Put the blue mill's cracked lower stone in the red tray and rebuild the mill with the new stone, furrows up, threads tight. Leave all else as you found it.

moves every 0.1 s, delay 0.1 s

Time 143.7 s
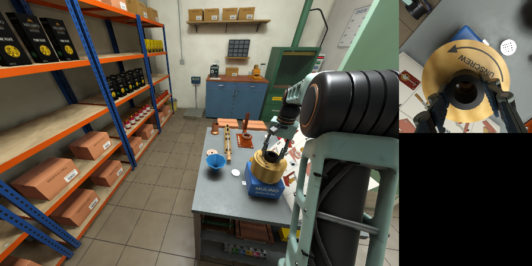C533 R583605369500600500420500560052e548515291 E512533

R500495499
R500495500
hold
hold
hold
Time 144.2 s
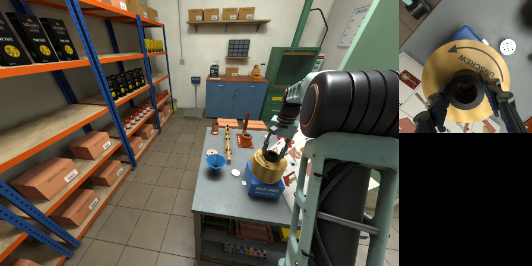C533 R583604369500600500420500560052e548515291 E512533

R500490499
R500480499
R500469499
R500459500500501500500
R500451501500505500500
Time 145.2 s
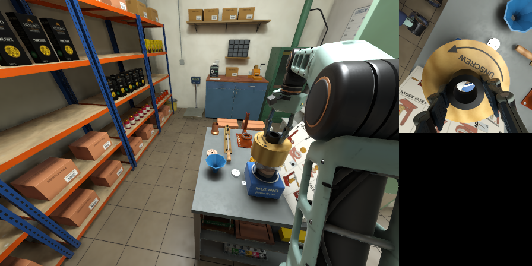C533 R574575367500600500439500579052e545511285 E512533

R451512488500521500500
R451515489500521501500
R452518489499521501500
R453519488499521500500
R455521489500520500500
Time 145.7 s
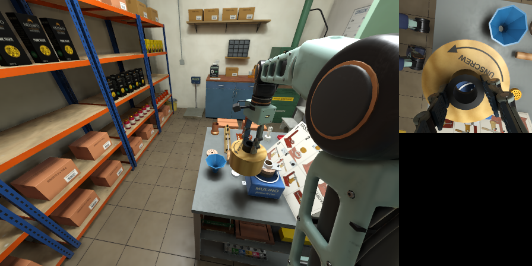C533 R548585360500600500475500597052e538507274 E512533

R455522489500521501500
R456523489500521501500
R456524490500521500500
R458526490500521500500
R461529490499521500500e487502504
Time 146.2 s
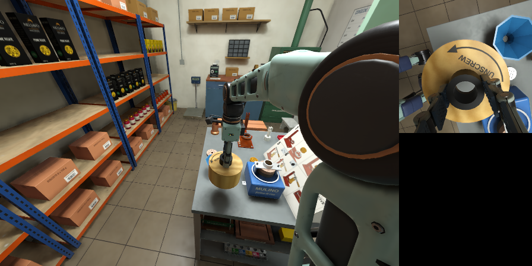C533 R524599354500600501515499599052e533506270 E512533

R468535492499521501500
R478540495500520500500
R491545497500521500500
R498546498500520500500
R501540499500516500500
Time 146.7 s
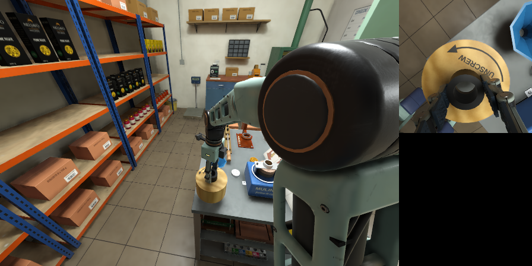C533 R511622351500600500552500585052e527508275 E512533

R501531499500512500500
R501519499
R501509499500502500500
R500502500
hold
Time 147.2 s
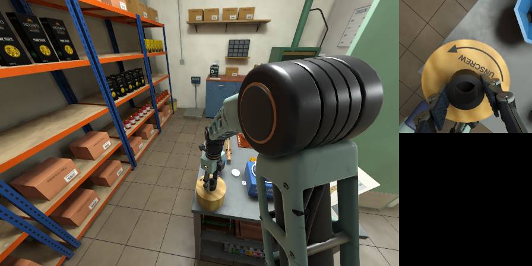C533 R511635351499600500564500577052e524511283 E512533

hold
R500501500500500499520
hold
hold
hold
hold
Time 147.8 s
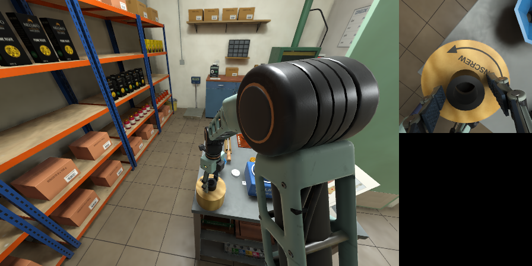C533 R511635351500600500564500577073e523511283 E512533

hold
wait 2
R500488500
R502476500500502500500
R507465502500509500500
R516461504500518500500
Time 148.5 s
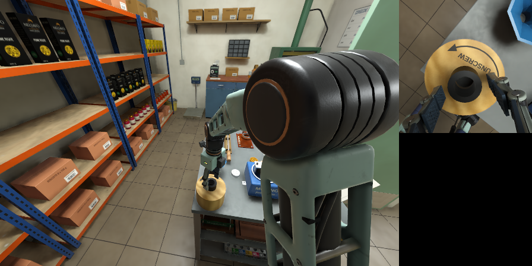C533 R512628351500600500566500575073e524510280 E512533

R530467508500523500500
R543478510500524500486
R550485512499525500500
R551485512499525500500
R550487511500525500500
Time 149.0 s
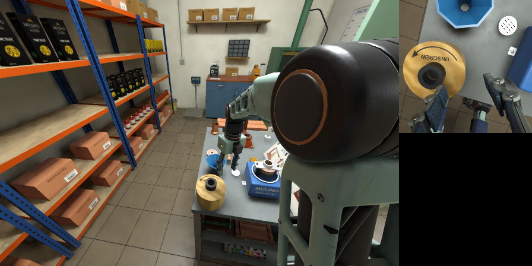C533 R532614356500600500592501540058e530508276 E512533

R551488511500525499500e504504510
R551490512500525499500e503506514
R550491512500525499500e505506517
R552492511500525499500
R552494512500524499500
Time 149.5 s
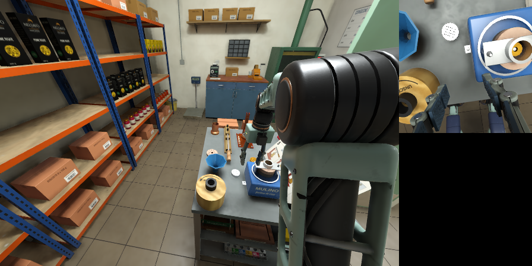C533 R560608363500600500600500493059e533510283 E512533

R549497512500523499500
R545501510500522499500
R533506507501517499500
R519509504501511500500
R508506502
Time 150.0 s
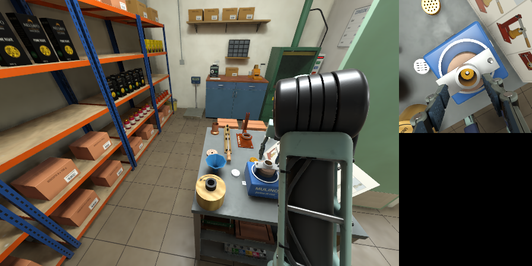C533 R582608368500600500590500457059e539516295 E512533

hold
R499500500500500499500
hold
hold
R499507500
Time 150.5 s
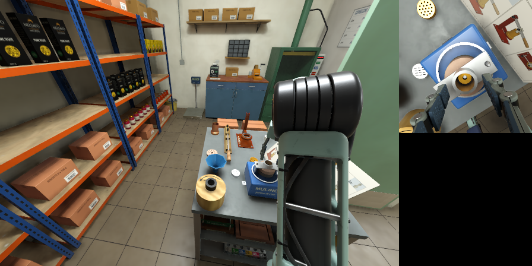C533 R583609369500600500589500454059e539517296 E512533

R499514501
R499516501
R500513500
hold
R500502500
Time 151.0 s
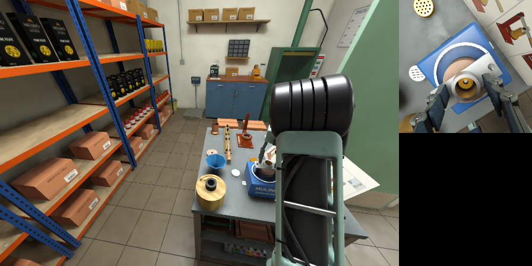C533 R583616369500600500589500454059e539519298 E512533

hold
R500500500500500500460
R500500500500500500460
R500500500500500500460
R500500500500500500460
R500500500500500500490
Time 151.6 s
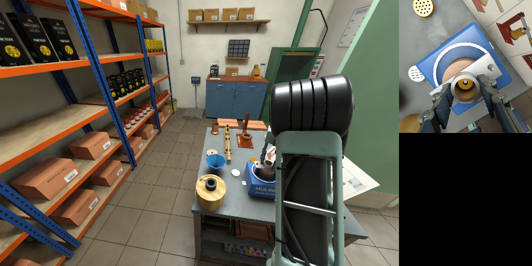C533 R583616369500600500589500454043e539519298 E512533

R500500500500500500490
R500500500500500500490
hold
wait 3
R500491500
R500481500
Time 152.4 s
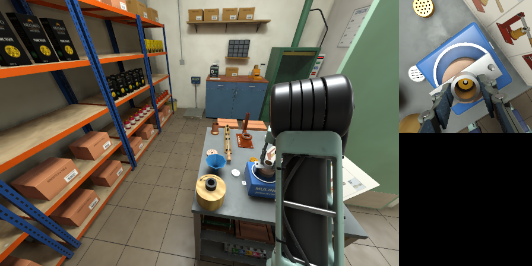C533 R583616369500600500589500454043e539519298 E512533

R500468501
R498461498
R486466488
R472478476
R462494469
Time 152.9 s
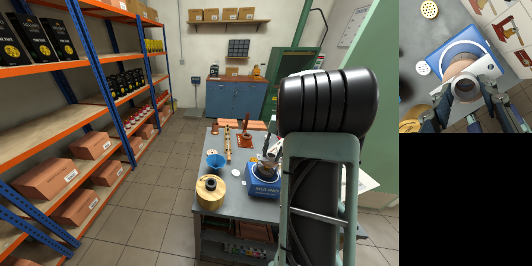C533 R581601367500600500589500454043e538515292 E512533

R460508467
R462521468
R465528470
R469534473
R473539477
